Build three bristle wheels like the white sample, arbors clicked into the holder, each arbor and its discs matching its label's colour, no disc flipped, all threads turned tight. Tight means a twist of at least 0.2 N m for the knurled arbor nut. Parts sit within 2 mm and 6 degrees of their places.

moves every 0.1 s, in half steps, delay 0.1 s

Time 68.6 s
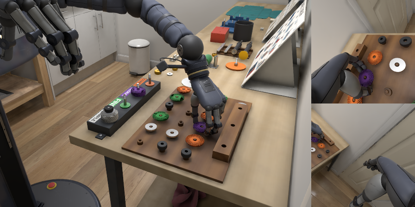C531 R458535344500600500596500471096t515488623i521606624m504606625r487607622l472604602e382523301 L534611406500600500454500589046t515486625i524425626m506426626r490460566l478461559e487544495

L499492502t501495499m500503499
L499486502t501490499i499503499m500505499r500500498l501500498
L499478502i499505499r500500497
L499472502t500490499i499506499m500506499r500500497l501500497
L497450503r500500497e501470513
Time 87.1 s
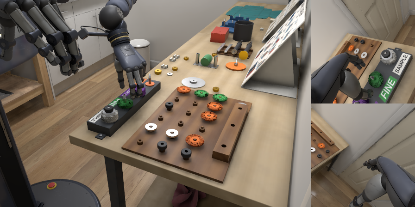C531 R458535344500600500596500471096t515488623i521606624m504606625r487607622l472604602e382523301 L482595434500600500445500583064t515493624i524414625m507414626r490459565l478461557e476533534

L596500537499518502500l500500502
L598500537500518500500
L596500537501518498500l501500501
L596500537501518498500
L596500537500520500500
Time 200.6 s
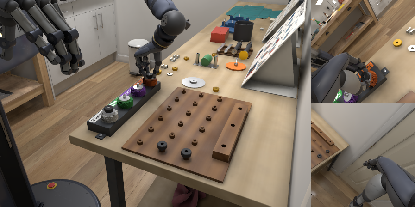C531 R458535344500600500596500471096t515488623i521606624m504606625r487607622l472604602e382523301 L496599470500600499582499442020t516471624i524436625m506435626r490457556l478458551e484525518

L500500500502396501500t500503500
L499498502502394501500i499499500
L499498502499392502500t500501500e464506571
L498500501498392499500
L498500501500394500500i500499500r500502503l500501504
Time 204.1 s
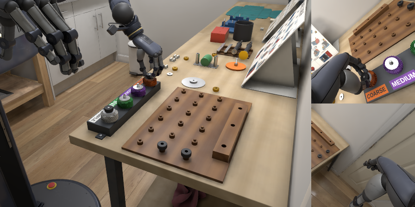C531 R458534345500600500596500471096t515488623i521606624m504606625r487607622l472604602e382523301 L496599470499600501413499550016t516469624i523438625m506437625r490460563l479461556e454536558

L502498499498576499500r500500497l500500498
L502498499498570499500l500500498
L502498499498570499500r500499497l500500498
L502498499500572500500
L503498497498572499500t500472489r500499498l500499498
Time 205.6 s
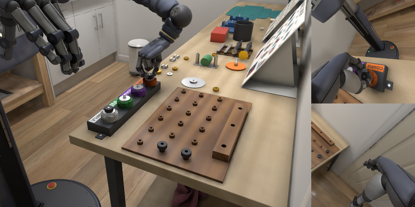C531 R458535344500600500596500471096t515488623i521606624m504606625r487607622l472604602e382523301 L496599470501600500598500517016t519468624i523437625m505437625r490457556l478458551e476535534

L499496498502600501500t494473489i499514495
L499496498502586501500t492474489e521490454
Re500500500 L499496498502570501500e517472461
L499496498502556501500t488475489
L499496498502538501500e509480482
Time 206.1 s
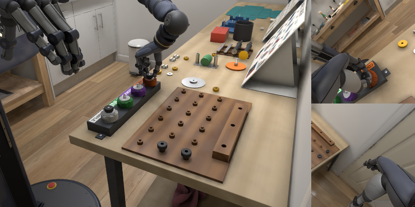C531 R458535344500600500596500471096t515488623i521606624m504606625r487607622l472604602e382523301 L497599470500600499583500444014t523466624i524437625m505438625r490457556l478458551e483532521

L499496498502520501500
Lt486476489m501512494
hold
hold
L498496499501496498500t493488496i499507498m501506497
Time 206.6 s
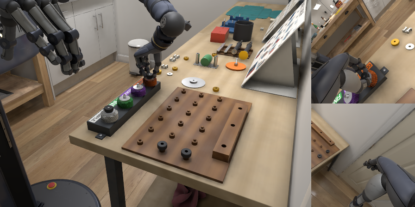C531 R458535344500600500596500471096t515488623i521606624m504606625r487607622l472604602e382523301 L497599470499600500575500434014t522466624i524437625m504438625r490457556l478458551e483529518

L498496499501484498500t501500500i500501500m500501500
L498496499500450500500t500502500i500499500m500499500
L498498499500416500500t499502500i500497500m500497500
L498498499500398500500t499503500i500496500m500496500e481508547
L500500500500396500500
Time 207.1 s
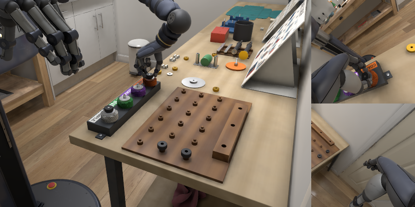C531 R458535344500600500596500471096t515488623i521606624m504606625r487607622l472604602e382523301 L496599470500600500596500474020t522470624i525434625m504435625r490457556l478458551e482531522

L499500502500396500500i500499500m500499500
L499498502498402499500e458502571
L499500502498438499500
L498500501500476500500
L499502498500496500500
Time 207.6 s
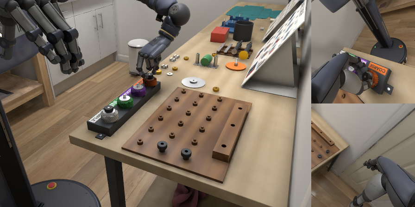C531 R458534345500600500596500471096t515488623i521606624m504606625r487607622l472604602e382523301 L496599470500600500588500547024t522472624i525432625m504433625r490457556l478458551e474532537

L501500498
Lt492501500i499504500m502504500r500502510l501503509
L499500502500504500500i499505500
L500500500500510500500i499505500m501505500
L500500500500516500500t499495499i499502499m500502499
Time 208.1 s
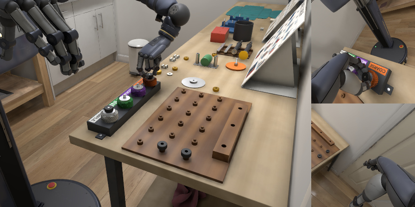C531 R458535344500600500596500471096t515488623i521606624m504606625r487607622l472604602e382523301 L496599470500600500589500546022t516473624i524436626m506437625r490460565l479461559e474532537

L500500500500524500500t501483495i499507497m500506497r500500499l500499499
L500500500500544500500t502472490i498512495m499511494r500500497l501500497
L500500500500562500500t502471489i498515495m499513494l501500497e527494456
L500498500500572500500r500500497l501500497
L498498499500574500500t498472489r500500497
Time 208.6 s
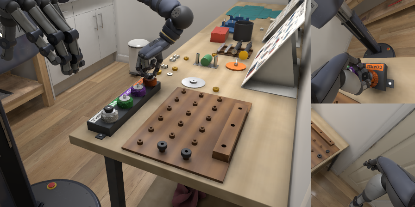C531 R458535344500600500596500471096t515488623i521606624m504606625r487607622l472604602e382523301 L496599469500600500600500510016t520469624i523436625m505439624r490459563l479461557e478532531

L499498502500572500500t495473489i498517494m501510495l500500498e519494460
L500498506501570498500m501508496r500500497l500500498
L500500506502560499500
L500498506502546501500t491474489i498519493r500499497l500499498
L502498507502526501500
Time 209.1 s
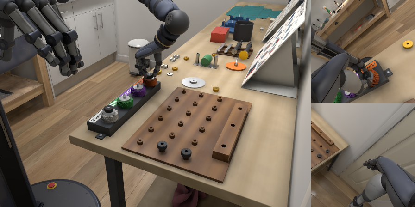C531 R458535344500600500596500471096t515488623i521606624m504606625r487607622l472604602e382523301 L496599469500600500587500451014t525467623i523435625m505443623r491460559l479461553e482531521

L502498507501510498500t486475489m501505497
Lt486475489m501506497r499499499l500499499
hold
Lt493481493i498514496m500504498
Lt496493498i499505499m500501499r501500500
L504498507501502498500t500501500i500499500m500499500l500501501
Lt500502500i500498500m500498500
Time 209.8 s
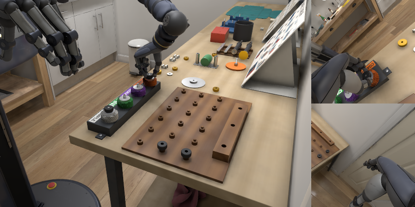C531 R458535344500600500596500471096t515488623i521606624m504606625r487607622l472604602e382523301 L496599469499600500583500445015t525468623i523434626m505443623r490458557l478459551e483531520

L502500507501502498500t500503500i500497500m500496500
L502500507500502500500t499504500i500496500m500495500
Lt495510501i500492500m501485501r499501502l501501503
L501494502500498500500t493509501i500495500m501484502r499501506l501501504
L500490500500496500500t493506500m502489501l500500502
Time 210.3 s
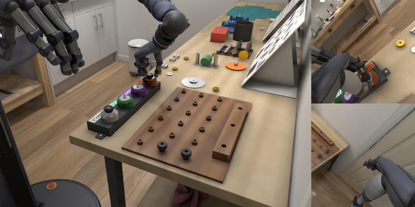C531 R458535344500600500596500471096t515488623i521606624m504606625r487607622l472604602e382523301 L496599470500600500582500443032t522476624i524427626m505431624r490459558l479461554e483531520

L501486498t495503500m501498501l500500502
L499484496501496498500t497501500r500500502l500500502e502486501
L501478480501480498500t498501500r500500502e505488491
L505476460500460500500r500500502l500500502e507492483
L506484440499436502500r500500502e508502479
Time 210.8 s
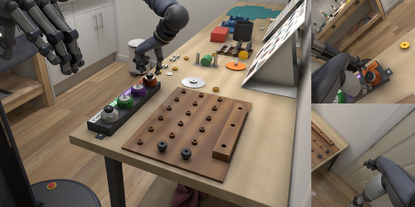C531 R458535344500600500596500471096t515488623i521606624m504606625r487607622l472604602e382522301 L497594467500600500588500453040t516481624i524426626m506425626r490459564l478461557e483529519

L508496425500420500500l501500502e508508479
L508500419500412500500e503512488
L508500417500410500500e502508494
L508500419498410499500e499506502
L508500419498410499500e498502508
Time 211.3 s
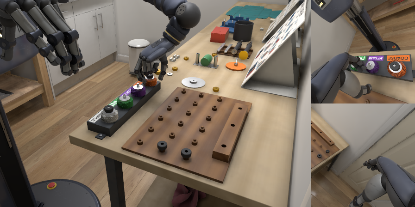C531 R458535344500600500596500471096t515488623i521606624m504606625r487607622l472604602e382523301 L499593447500600501597500526040t515481624i524426626m506426626r490459566l479461560e485530514

L508500419498410499500e498500508
L508500419499410498500e497494510
L508500419499410498500e499486504
L508500419498412499500e502476492
L507500423498418499500e505466481
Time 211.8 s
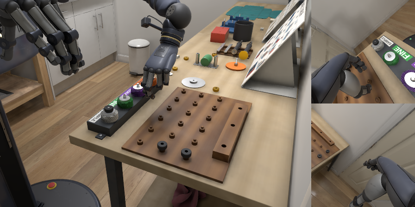C531 R458535344500600500596500471096t515488623i521606624m504606625r487607622l472604602e382523301 L501593425500600501547499589040t515481624i524426626m506426626r490459566l479461560e484529515

L505500429499424498500e505442466
L505498437499432498500e503422451
L504500449499442498500
L505498454499450498500
L503500457500452500500e492434429
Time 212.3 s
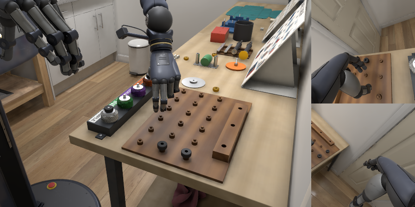C531 R458535344500600500596500471096t515488623i521606624m504606625r487607622l472604602e382523301 L502593408500600501486499599040t515481624i524426626m506426626r490459566l479461560e485514505

L503502457500452500500e495462436
L503506457500450500500e503502453
L503510457500450500500e510532465
L506514454498444499500e509538453
L507528446499430498500e508554427
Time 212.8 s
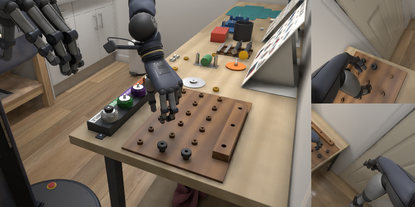C531 R458535344500600500596500471096t515488623i521606624m504606625r487607622l472604602e382523301 L503594397499600501444499583040t515481624i524426626m506426626r490459566l479461560e485508490

L506540441499422498500e503568414
L503544451498428499500
L502536469500446500500
L501518488501470498500
L501506498
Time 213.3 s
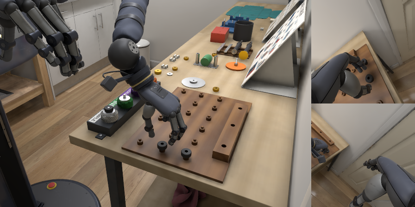C531 R458535344500600500596500471096t515488623i521606624m504606625r487607622l472604602e382523301 L504604385500600500408500539040t515481624i524426626m506426626r490459566l479461560e485522470

hold
hold
hold
L498510499t500499500i500503499m500502499
L498520501t500495500i500506499m500506499
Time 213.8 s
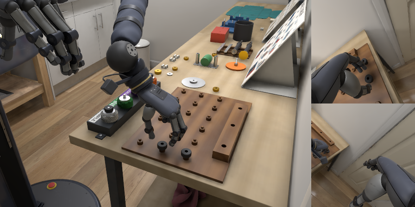C531 R458535344500600500596500471096t515488623i521606624m504606625r487607622l472604602e382523301 L504604385500600500407500537040t515481624i524426626m506426626r490459566l479461560e485523469

L499524502m500505500
L500520500i500504500m500504500
L500514500t499496500i500503500m500504500
L500510500i500503500m500505500
Lt500496500i500504500m500504500
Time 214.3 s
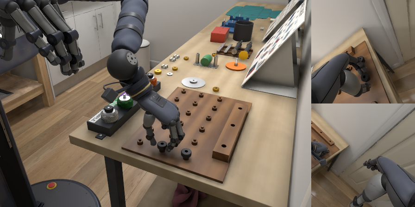C531 R458535344500600500596500471096t515488623i521606624m504606625r487607622l472604602e382523301 L504609385500600500407500537027t515475624i524433625m506433625r490459566l479461560e485527468

Lt500496500m500504500
Lt500496500i500504500m500505500
L500498500t500501500i500504500m501500500
L500492500i500504500m500499500
L500486500t500496499i500499500m500502499
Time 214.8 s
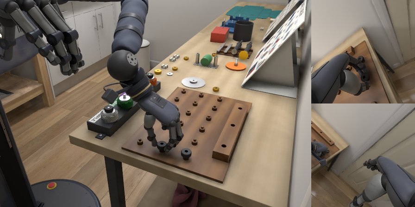C531 R458535344500600500596500471096t515488623i521606624m504606625r487607622l472604602e382523301 L504609385500600500407500537021t515473625i524438625m507436626r490459566l479461560e485527468

L499480502t501491498i499501499m500505498r500500499l500500499
L499472502499498502500m500505499r500500497l500500497e499478502
L499454504499488502500i499504499e497464497
L495438509500476500500t500492499r500500497l501500497e496462499
L490438530500468500500m499505498r500500497e499462512
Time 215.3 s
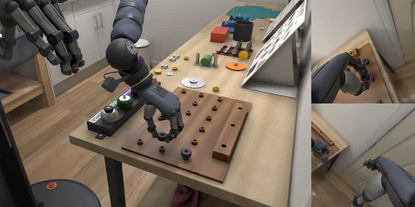C531 R458535344500600500596500471096t515488623i521606624m504606625r487607622l472604602e382523301 L504601386500600500405500532019t515472624i523437625m507437626r490459563l479461557e484522468

L485448554500464500500t500491498i500504499l501499498
L482470574500464500500t500490497m500506497r500500497l500499498
L479490583502464501500t500489497i500505499l500500498
L476500587502462501500r500499497l500500498e504486538
L476500587502462501500i499505498l500499498e503486540
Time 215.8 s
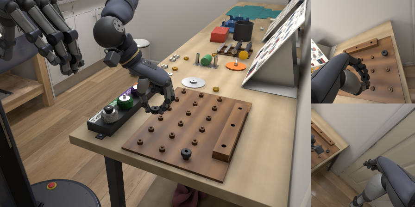C531 R458535344500600500596500471096t515488623i521606624m504606625r487607622l472604602e382523301 L500592402500600500400500499018t515471624i524438625m506438625r490459559l479460553e485514476

L476500587502464501500r500499498e503494540
L476502587502464501500e503494542
L476502587500462500500i499504499r499499499l500499499
L476502587500462500500
L476502587502464501500
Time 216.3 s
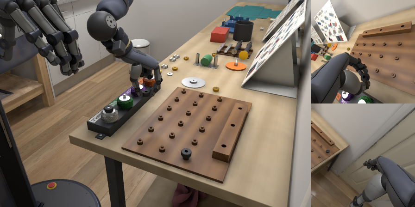C531 R458535344500600500596500471096t515488623i521606624m504606625r487607622l472604602e382523301 L493592425501600499406500466018t515471624i524438625m507438625r490458557l478459551e486512487

L476502587501464502500
L476500587501462502500e496498551
L477502583502464501500e495498548
L482510564502470501500e497506534
L489518540500478500500
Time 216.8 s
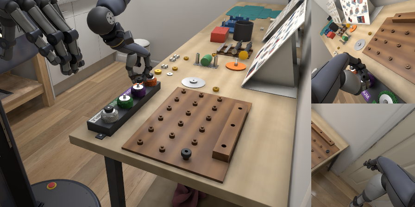C531 R458535344500600500596500471096t515488623i521606624m504606625r487607622l472604602e382523301 L487592448500600500422500437018t515471624i524438625m507437625r490458556l478458551e486513501

L495514519500488500500
L498506506502496501500
L500500500
hold
L500500500t500486496i499506498m499507497
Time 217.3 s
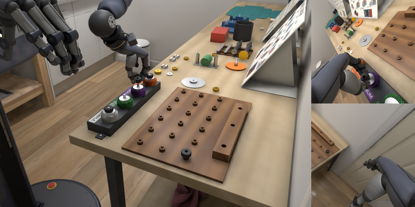C531 R458535344500600500596500471096t515488623i521606624m504606625r487607622l472604602e382523301 L486594451500600500427500431018t515471624i524438625m507437625r490458556l478458551e486514504

L501502498t501478492i499510496m499511495
L501506498t502474490i498512496m499513494r500499500
L501510498t502473490i498512496m500514494
L500514500r500499499
L500514500
L500510500t502475491
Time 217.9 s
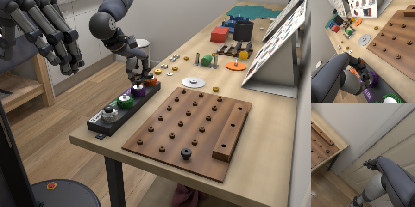C531 R458535344500600500596500471096t515488623i521606624m504606625r487607622l472604602e382523301 L487596451500600500427500431017t515470624i524439625m507438625r490457556l478458551e486516503

L500506500500510500500t502477492i498510497m499513495
L500502500500528500500t502478493m499512495
L500500500498560499500t502480493i498509497e489484539
L500500500498590499500t502482494i498508497m499511496
L498500499500606500500t502483494m499510496
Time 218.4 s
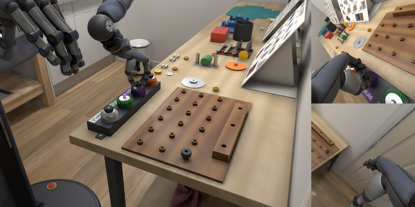C531 R458535344500600500596500471096t515488623i521606624m504606625r487607622l472604602e382523301 L487598451500600500414500449017t514470624i524439625m506438625r490457556l478458551e485515507

L498500499499608502500t502483495i499507498e459514617
L498500499499608502500t501481494i499508497e446530628
L498498501498608499500t502478493i499510497m500512495
L498500501498606499500t501477492e439490585
L498500499500602500500
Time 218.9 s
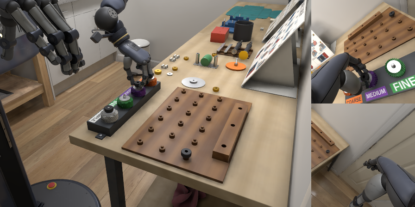C531 R458535345500600500596500471096t515488623i521606624m504606625r487607622l472604602e382523301 L486598451499600500410499544017t515470624i524439625m505438625r490457556l478458551e474517536

L498500499500580500500t500479493
L498500499498556501500
L500500500499542502500t501480494i498509497m500511496
L500498500500540500500t501481494i498508497m500510496e504458478
L499498502500540500500t501482494e502476486
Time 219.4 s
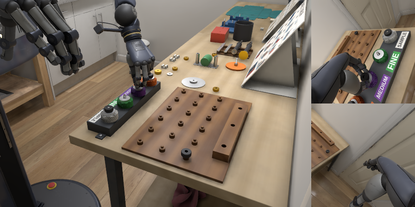C531 R458535344500600500596500471096t515488623i521606624m504606625r487607622l472604602e382523301 L486598451500600500457500590017t515470624i524439625m505438625r490457556l478458551e467508541

L499500502500540500500t500483494i499507497m500509496e504496495
L500500500500538500500t500484495i499507498e503518505
L500500500500538500500t500482494i499508497m500510496
L500498500500540500500t500478493i498510497m500511496e501556519
L500498500500540500500t500478492m500511495e501560519
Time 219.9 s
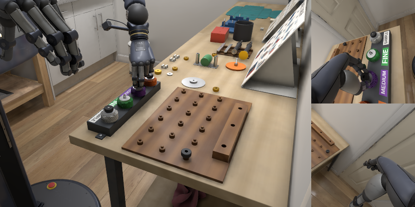C531 R458535344500600500596500471096t515488623i521606624m504606625r487607622l472604602e382523301 L486598451500600500490500600017t515470624i524438625m505438625r490457556l478458551e468509541

L500498500500542500500e503556511
L499500502500562500500t500479493e514556494
L499500502500588500500
L500498500500604500500
L500498500498608499500t500481494i499509497m500511496e549514426
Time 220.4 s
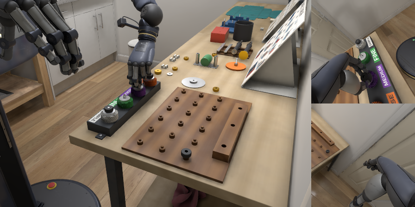C531 R458534344500600500596500471096t515488623i521606624m504606625r487607622l472604602e382523301 L486598452500600501542500591017t515470624i524438625m505438625r490457556l478458551e471523540

L500498500498608499500
L500498500500608500500t500482494m500510496
L500498500502608501500i498508497e540500409
L502498501502608499500t499483495i498507498m501509496
L502498499501610498500e527482410
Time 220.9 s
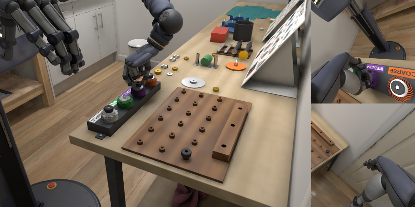C531 R458535344500600500596500471096t515488623i521606624m504606625r487607622l472604602e382523301 L486598452499600499599501515017t515470624i524439625m505438625r490457556l478458551e483527520

L501498498501610498500m500509496e518474418
L500498500501608496500t499484495
L502498501501606496500t499485495m499509496e507482446
L501498498501574498500i499507498m500508497
L501498498501532498500
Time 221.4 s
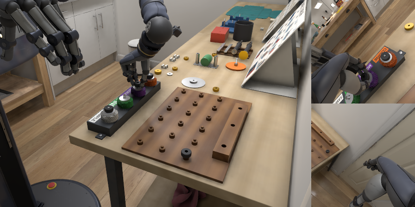C531 R458535344500600500596500471096t515488623i521606624m504606625r487607622l472604602e382523301 L487598451499600499567500425017t515470624i524438625m506438625r490457556l478458551e487523501

Lt499485495i499508497m500509496
hold
Lt499487496i499507498m500508497
L500496500501496498500t499494499i499502500m500503499
L498496499501488498500t500501500i500499500m500499500
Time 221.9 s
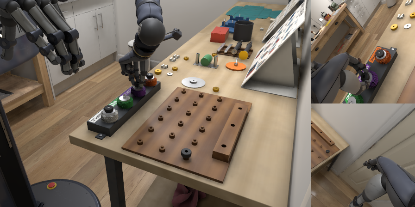C531 R458535344500600500596500471096t515488623i521606624m504606625r487607622l472604602e382523301 L487598451499600500555500417017t515470624i524438625m506438625r490457556l478458551e487522499

L498496499501454498500t500502500i500498500m500498500
L498498499501416498500t500503500i500497500m500497500e496510538
L500500500500396500500t500503500i500497500m500497500
L501500502500392500500e485504569
L501502504500392500500t500501500i500498500m500498500r500501501l500501501
